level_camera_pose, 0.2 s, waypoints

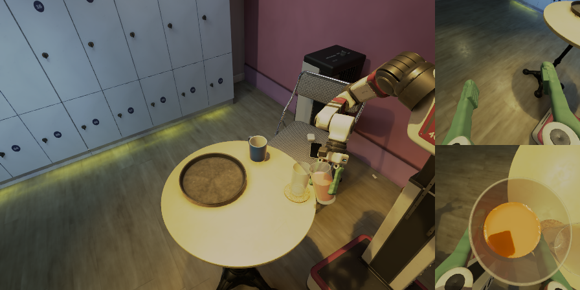R 296 693 552, -32 79 -52, -48 34 81, 64. L 343 701 5, -83 50 26, 13 -28 95, 100. Camera 1620, -6 66 75, 100 8 0
R574673388468579448452534581064 L586675251417550526513472595100

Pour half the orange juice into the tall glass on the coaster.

R579673392474578443457543579052
